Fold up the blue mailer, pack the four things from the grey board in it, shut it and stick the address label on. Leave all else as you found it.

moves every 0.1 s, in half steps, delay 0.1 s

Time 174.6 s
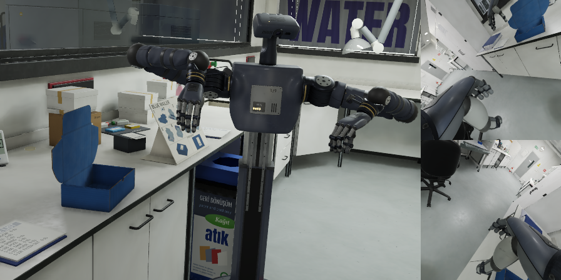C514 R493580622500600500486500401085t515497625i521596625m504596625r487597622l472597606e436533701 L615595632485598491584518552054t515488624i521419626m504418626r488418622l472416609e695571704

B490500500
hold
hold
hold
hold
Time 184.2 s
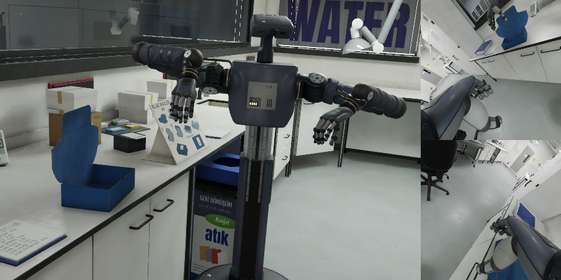C514 R485580657500600500479500402085t515497625i521596625m504596625r487597622l472597606e434533740 L608595658484598492587518546054t515488624i521419626m504418626r488418622l472416609e693571724

hold
hold
hold
hold
hold
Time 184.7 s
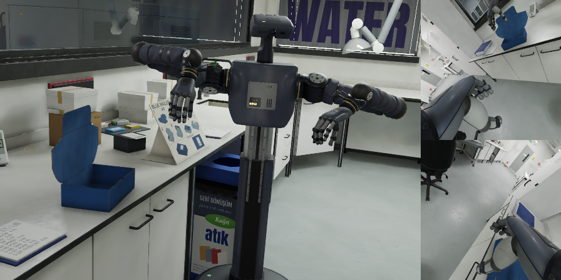C514 R484580657500600500478500402085t515497625i521596625m504596625r487597622l472597606e434533740 L607595657484598492588518545054t515488624i521419626m504418626r488418622l472416609e692571723

hold
hold
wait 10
B500500501
B502500509
B506500525
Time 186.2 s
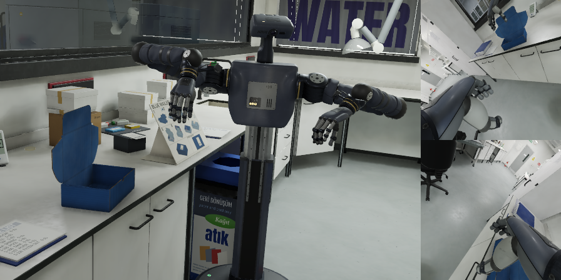C514 R484580657500600500478500402085t515497625i521596625m504596625r487597622l472597606e434533740 L607595657484598492588518545054t515488624i521419626m504418626r488418622l472416609e692571723

R502500499 L502500499 B511500545
R506502494 B513501557
R508502493 L507504496 B515501565
B516501566
L501498504 B515501562
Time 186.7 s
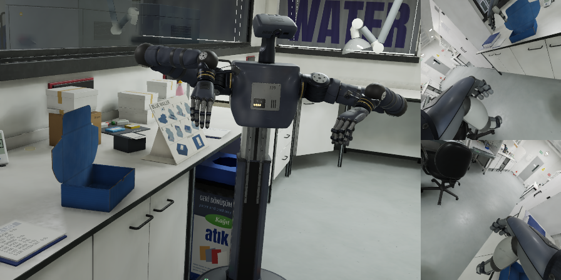C514 R506580639500600500495500400085t515497625i521596625m504596625r487597622l472597606e443533714 L627595660486598490579518559054t515488624i521419626m504418626r488418622l472416609e700571740

B513501554
B510500542
B506500526
R496498501 L496500499 B502500508
R492498502 B500500491
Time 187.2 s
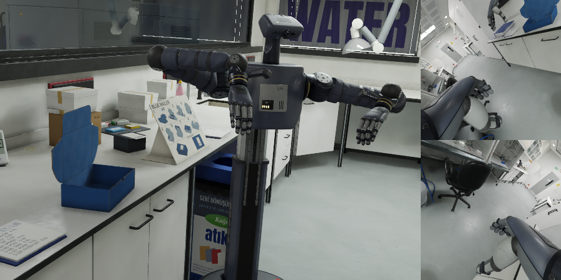C514 R533580625500600501513501401085t515497625i521596625m504596625r487597622l472597606e457533686 L648595668488598487567518572054t515488624i521419626m504418626r488418622l472416609e705571759

B499500476
R494500502 L496498499 B500500462
B500500450
R497502499 L497500497 B500500440
B500500433
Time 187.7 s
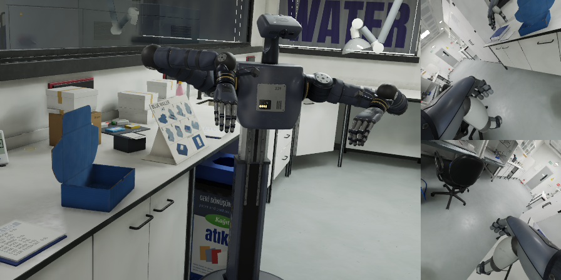C514 R517580630500600500503500400085t515497625i521596625m504596625r487597622l472597606e448533698 L636595660486598488574518565054t515488624i521419626m504418626r488418622l472416609e703571744

B500500428
R497498503 B500500427
L498500501 B500500428
B500500433
R502500499 L502500499 B500500440
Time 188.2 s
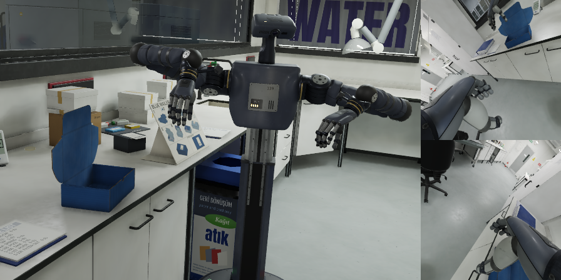C514 R481580648500600500476500403085t515497625i521596625m504596625r487597622l472597606e433533732 L604595645484598493589518543054t515488624i521419626m504418626r488418622l472416609e691572708

B500500450
B500500462
R504500499 B500500476
L504500501 B499500489
R505498496 L506500500 B492500498
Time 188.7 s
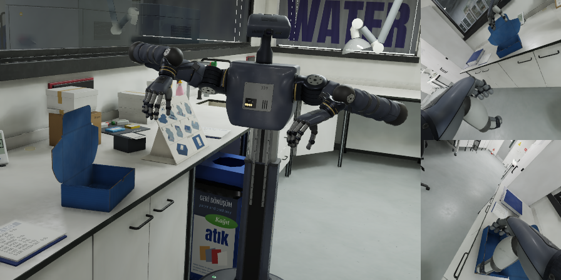C514 R461580664500600500460500408085t515497625i521596625m504596625r487597622l472597606e429533755 L582595640483598495595517527054t515488624i521419626m504418626r488418622l472416609e679572687

R504498499 B477500501
B463500501
B455500501
B456500501
B465500500
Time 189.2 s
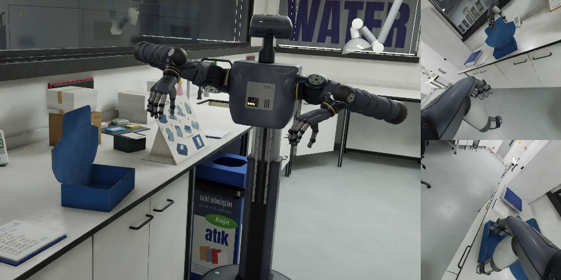C514 R466580676500600501459501409085t515497625i521596625m504596625r487597622l472597606e434533769 L587595652483598496595517527054t515488624i521419626m504418626r488418622l472416609e683571700

B481500500
B494500497
B500500489
B501500477
L498496507 B501500465
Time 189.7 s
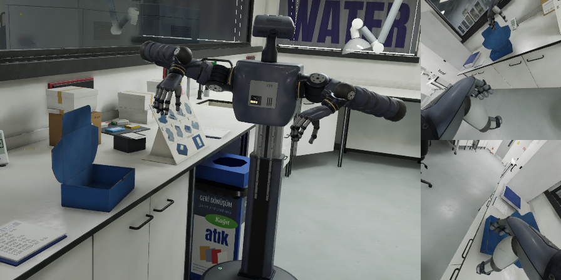C514 R468580687500600501458501409085t515497625i521596625m504596625r487597622l472597606e437533780 L588595661483598496595518526054t515488624i521419626m504418626r488418622l472416609e685571708

R498496513 B500500454
L497498503 B500500445
B500500438
B500500432
R500500500 B500500427
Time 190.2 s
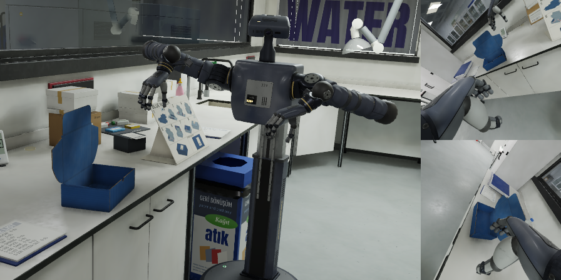C514 R451580708500600500443500418085t515497625i521596625m504596625r487597622l472597606e437533805 L564595661482598499598518508054t515488624i521419626m504418626r488418622l472416609e668572689

L499498504 B500500424
R500498506 B500500422
B500500423
B500500425
B500500429
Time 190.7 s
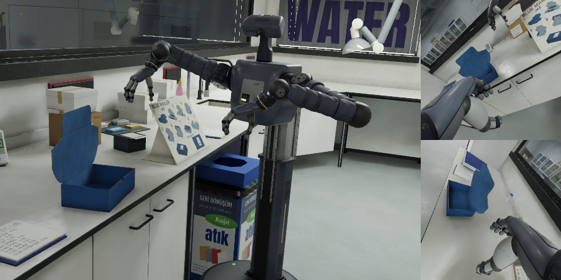C514 R432580747500600500422500438085t515497625i521596625m504596625r487597622l472597606e446534843 L527595669483598504596518480054t515488624i521419626m504418626r488418622l472416609e634572666

B500500435
R502498499 B500500443
B500500451
R501500497 B500500460
L503500497 B500500471
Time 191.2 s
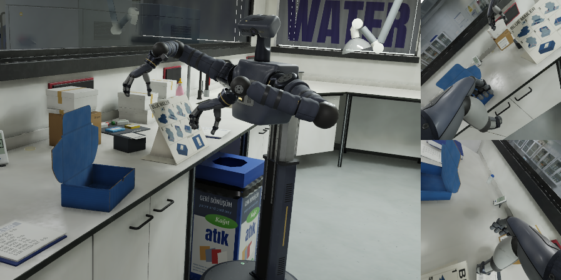C514 R425580781500600500409500458085t515497625i521596625m504596625r487597622l472597606e461533871 L499595684484598508589517458054t515488624i521419626m504418626r488418622l472416609e603572655

B500500483
R501498496 L503500497
hold
R501500497
hold
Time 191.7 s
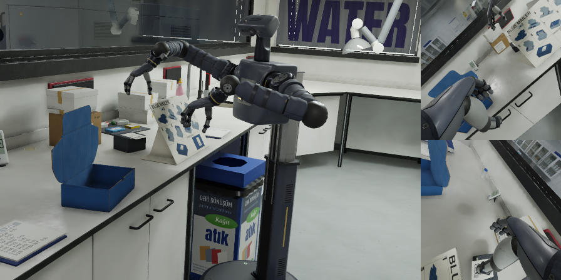C514 R425580789500600500407500464085t515497625i521596625m504596625r487597622l472597606e466533878 L493595688485598509586518452054t515488624i521419626m504418626r488418622l472416609e595571653

hold
R497502509500502500500
R486506549500510500500
R473512593501518502500
R466514616499522503500
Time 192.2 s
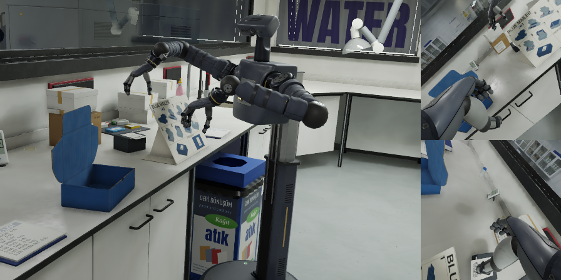C514 R423581793500600500406500467085t515497625i521596625m504596625r487597622l472597606e467535880 L493595687485598509586518453054t515488624i521419626m504418626r488418622l472416609e595571653

R464514618499524503500
R466516616501524502500e545540557
R464516612501524502500e546540551
R466514610501524502500e544544545
R466516612501522502500e541544537
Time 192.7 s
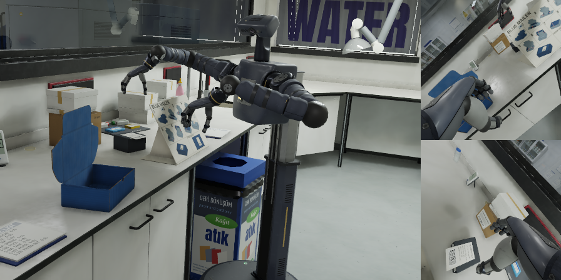C514 R414585825498600500401498488085t515497625i521596625m504596625r487597622l472597606e479548898 L493595688485598509586518452054t515488624i521419626m504418626r488418622l472416609e595571653

R466516616501522502500e539538532
R463516615501524502500
R461528607501524502500
R456540600501524502500
R455550596501524502500
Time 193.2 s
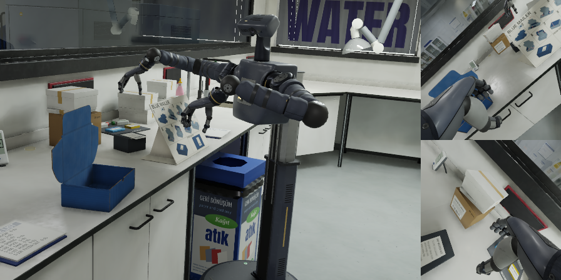C514 R404590856497600500401497510085t515497625i521596625m504596625r487597622l472597606e490558906 L493595688485598509586518452054t515488624i521419626m504418626r488418622l472416609e595571653

R453556595503524503500
R452558593503524503500
R452558593501524502500
R452558593501524502500
R451556591501524504500
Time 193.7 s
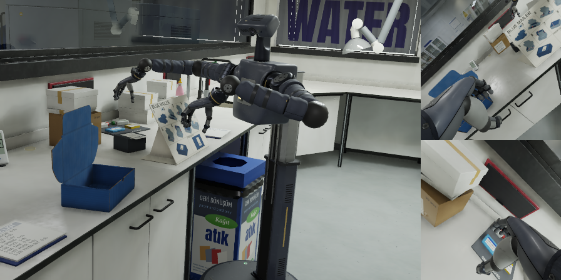C514 R391605882496600501405496532085t515497625i521596625m504596625r487597622l472597606e490559906 L493595688485598509586518452054t515488624i521419626m504418626r488418622l472416609e595571653

R451556591501524504500
R451558591501524504500
R449558592501524504500
R453552584501522502500
R470530550501514502500
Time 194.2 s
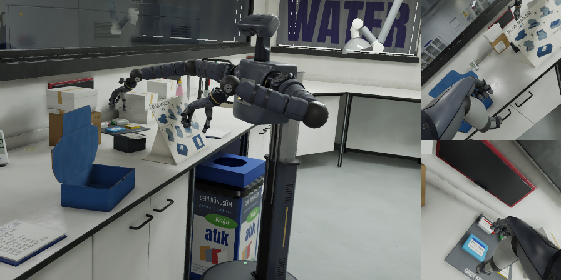C514 R378621908495600503415494553085t515497625i521596625m504596625r487597622l472597606e480558899 L493595688485598509586518453054t515488624i521419626m504418626r488418622l472416609e595571653

R488510514
hold
hold
hold
hold
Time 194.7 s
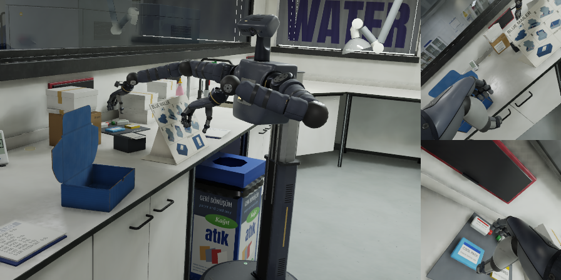C514 R374625915494600504419493558085t515497625i521596625m504596625r487597622l472597606e475558895 L494595687485598509586518452054t515488624i521419626m504418626r488418622l472416609e595571653

R495552491503500501500t500501500i500498500r500499500l500499500
R495600485t500507501i500495501m500498500
R495606485503500501500t500501500i500498500m500499500
R497584490t500508501i500496501m500497500
R501564496501500502500t500498499i500503500m499500500
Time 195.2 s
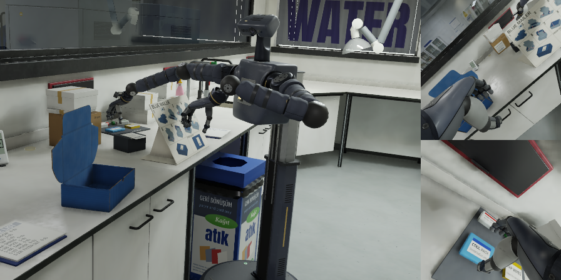C514 R373641913494600505419492558078t515501625i521593626m504595625r488596622l472596606e470564890 L493595687485598509586518453054t515488624i521419626m504418626r488418622l472416609e595571653

R502548499t500500499i500497500m500496500r500496500l500488503
R501526502t499500499i500498499m500495500r500495500l500486503
Rt500503500r500495500
Rt500505500i500496500m500495500r500495500l500493500
R498508501t500505500i500494500m500495500r500495500l500494500
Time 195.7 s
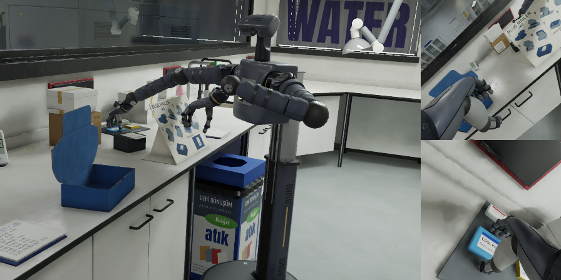C514 R373651912493600505419491558073t515502624i521590625m504590625r488591622l472583609e468569886 L494595687484598509586518452054t515488624i521419626m504418626r488418622l472416609e595571653

Rm500495500r500495500l500494500
Rt500506500i500495500m500500499r500495500l500494500
Rt501506500i500495500m500502500r500495500l500494500
Rt500507500i500499500m500502500r500495500l500494500
Rt501508500i500501500r500495500l500495500
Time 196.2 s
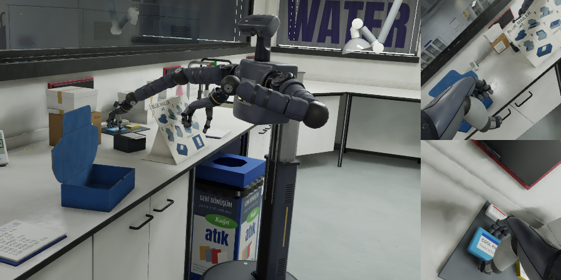C514 R373652912493600505419492558067t514503624i521583625m504587625r488583622l472573609e468569886 L494595687485598509586518453054t515488624i521419626m504418626r488418622l472416609e595571653

Rr500499500l500495500
Rt501508501r500501500l501495500
Rt501509501i500497500m500499500r500499500l501513500
Rt501518500i500492500m500496500
Rt502526498i500488499m500494499r500497500
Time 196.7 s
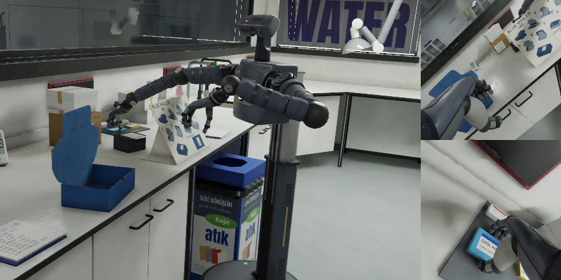C514 R374652912493600505419492558067t515504624i521583625m504587625r488582622l472569609e468569886 L494595687484598509586518453054t515488624i521419626m504418626r488418622l472416609e595571653

Rt502528497i500489499m500494499l500504500
R497506503t502528497i499487498m500495499r500496499l500499500
R495498504
R495488506i500486498
R497470503m500495500
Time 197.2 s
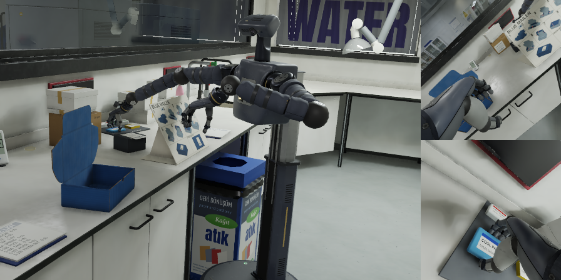C514 R374651912493600505419492558060t515507624i521582625m504582625r487581621l473580609e468569886 L494595687485598509586518452054t515488624i521419626m504418626r488418622l472416609e595571653

R500450500t501526497
R502428499
R502420499
R502448499
R500482500
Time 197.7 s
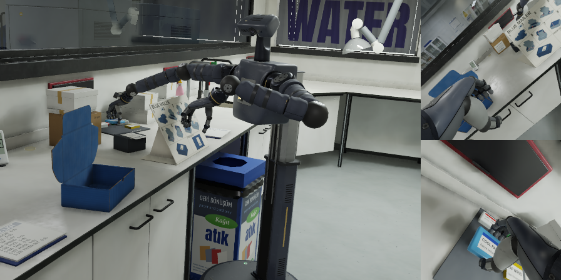C514 R373637912493600505419491558060t515508624i522582625m504583625r487578621l473579609e472563892 L494595687485598509586518452054t515488624i521419626m504418626r488418622l472416609e595571653

hold
hold
R515472453
R530442411
R536426394
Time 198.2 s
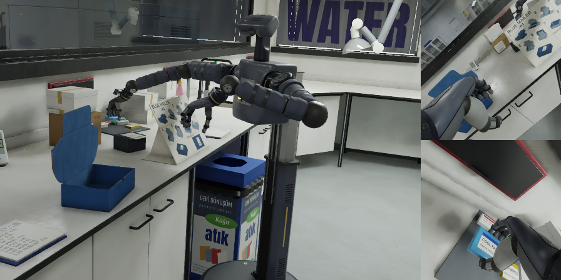C514 R374633909493600505419491558060t515508624i522582625m504583625r487579621l473579609e474561894 L493595688485598509586517452054t515488624i521419626m504418626r488418622l472416609e595571653

R537430394e521482519 Le502500499
R546444395499490498500e525488519
R559458401499480498500
R573468405499472498500
R581474405499464498500
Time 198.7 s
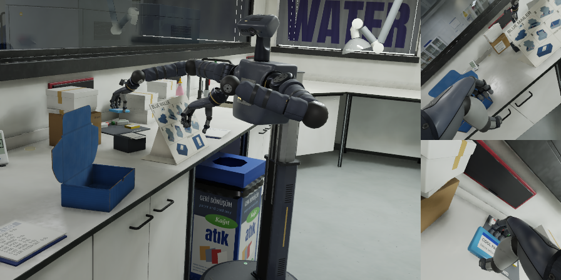C514 R386617880492600505415491552060t515508624i522582625m504583625r487579621l473579609e483558901 L493595687485598509586518453054t515488624i521419626m504418626r488418622l472416609e595571653

R580476401499462498500
R570480396498460501500
R543488385499458498500
R517494375499458498500
R505496370499458498500e448478462
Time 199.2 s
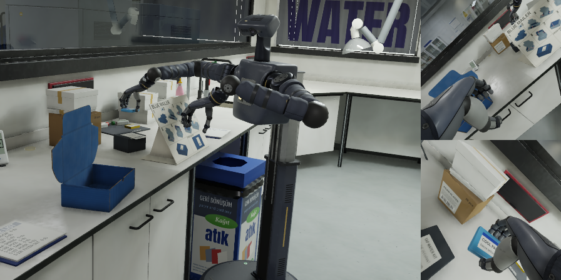C514 R404611853491600502402490519060t515508624i522582625m504583625r487579621l473579609e489559905 L494595688485598509586518452054t515488624i521419626m504418626r488418622l472416609e595571653

R503496379499460498500e449474459
R504496425498474501500
R503498476
hold
hold
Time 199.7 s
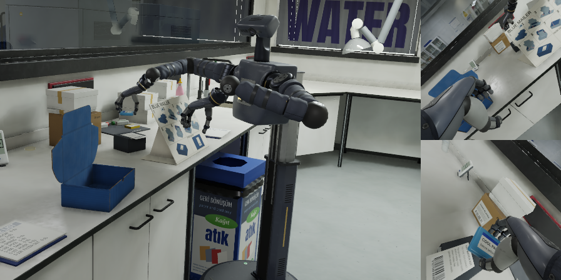C514 R405610828491600500401491492060t515508624i522582625m504583625r487579621l473579609e479555898 L493595687485598509586518453054t515488624i521419626m504418626r488418622l472416609e595571653

Rt500525496i499484498m500493498r501498501
hold
B500500502
B500500508
B500500519
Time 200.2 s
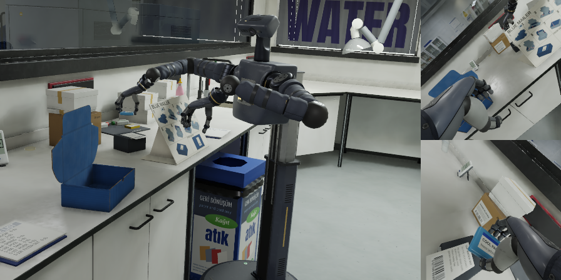C514 R405611829491600499401491492060t514508624i521582625m504583625r488578622l473579609e479555898 L493595687485598509586518453054t515488624i521419626m504418626r488418622l472416609e596571653

B500500529
R501498496 L503500497 B500500538
B500500546
R501498496 B500500554
L502500499 B500500561
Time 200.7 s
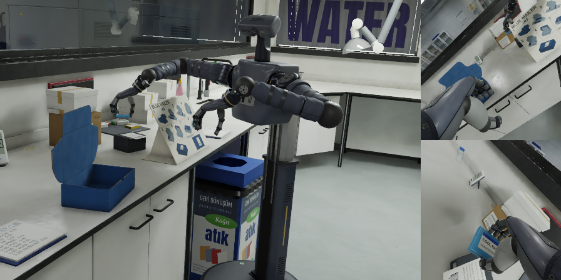C514 R401611808491600498402491480060t514508624i521582625m504583625r488578622l473579609e467555886 L507595679484598507591518463054t515488624i521419626m504418626r488418622l472416609e612571657

Rt502525497r500497500 B500500567
B500500572
L502500499 B500500575
R501498497 B500500578
B500500580
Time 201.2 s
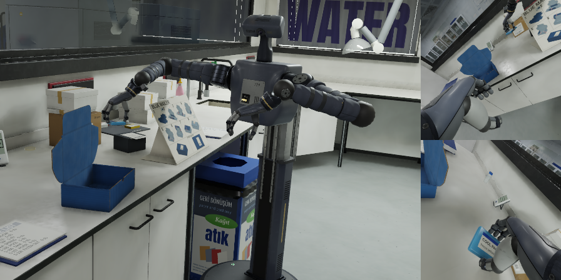C514 R403611764492600496411491456060t515508624i521582625m504583625r488578622l473579609e446555856 L538595666483598502598518488054t515488624i521419626m504418626r488418622l472416609e646571672

B500500580
B500500579
B500500577
B500500574
B500500569
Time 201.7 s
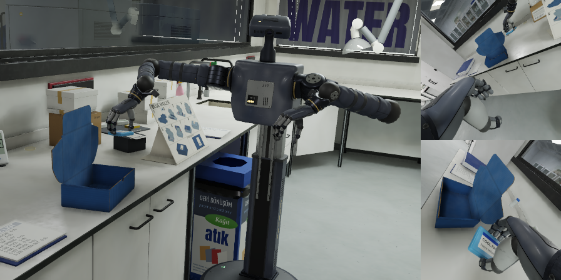C514 R417610718493600494426491433060t515508624i521582625m504583625r488578622l473579609e433555815 L574595661482598498597518515054t515488624i521419626m504418626r488418622l472416609e678571699

B500500563
R499500503 B500500556
B500500549
B500500540
R499498503 B500500531
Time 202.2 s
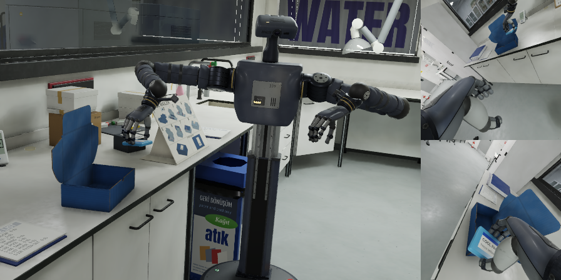C514 R442610681495600492446491416060t515508624i521582625m504583625r488578622l473579609e431555782 L608595666484598493590518539054t515488624i521419626m504418626r488418622l472416609e697571726

L498500501 B500500522
B500500513
R497500503 L496498499
hold
hold
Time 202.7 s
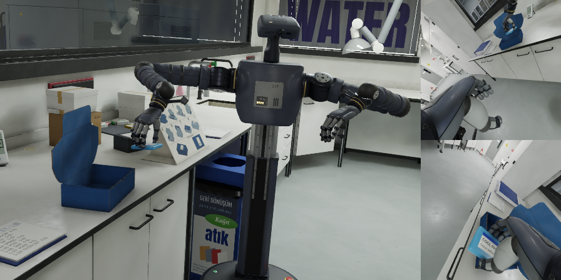C514 R450610672495600492452491413060t515508624i521582625m504583625r488578622l473579609e432555772 L617595669484598492587518546054t515488624i521419626m504418626r488418622l472416609e701571735

hold
hold
R456516474500490500500
R408536449500478500500
R386544440500474500500
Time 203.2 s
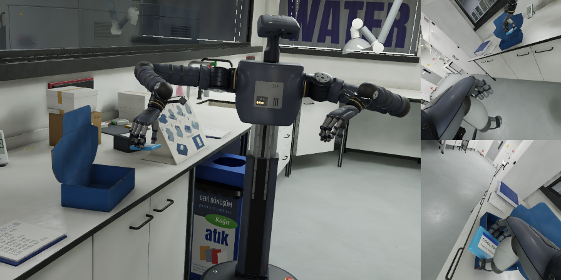C514 R446612670496600492455491411060t515508624i521582625m504583625r488578622l473579609e432555772 L617595669484598492587518546054t515488624i521419626m504418626r488418622l472416609e701571735

R388544439500474500500
R396538443500476500500
R405532446498478501500
R422538445496482501500t500526497m501494499
R440554437499488503500
